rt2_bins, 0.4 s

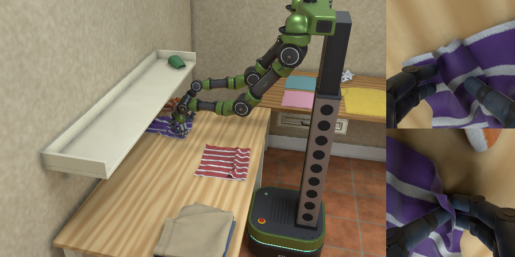R 689 -83 14, -2 -1 -100, -85 -53 3, 0, tips 0 -7 141, 12 8 144, -12 8 144. L 690 100 17, 0 0 -100, 85 -53 0, 30, tips 0 24 145, 12 -23 146, -12 -23 146. Base. Camera 60 1904 1182, 25 -82 -51, -96 -27 -2

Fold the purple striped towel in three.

0 128 128 128 128 128 128 255 128 128 128 128 128 128 128 128 128 128 128 128 128 128 128 249 128 112 123 128 139 125 128 140 125 128 128 128
